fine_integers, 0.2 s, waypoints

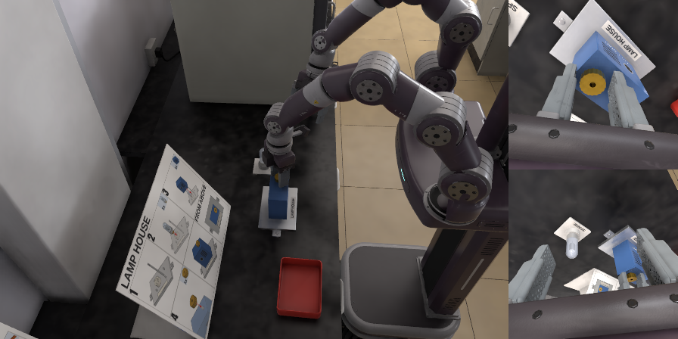R 417 -160 185, 19 28 -94, -82 57 0, 94. L 487 53 119, 0 0 -100, -53 85 0, 38. Base. Camera 438 856 1047, 10 -66 -74, -99 -10 -4
41731,-16030,18546,-13062,25041,2320,9400,48669,5264,11878,8562,-30185,29,3837,0,0,0

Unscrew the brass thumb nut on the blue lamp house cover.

41709,-16019,18556,-13062,25034,2304,9400,48667,5265,11892,517,-31365,0,3837,3,0,-1
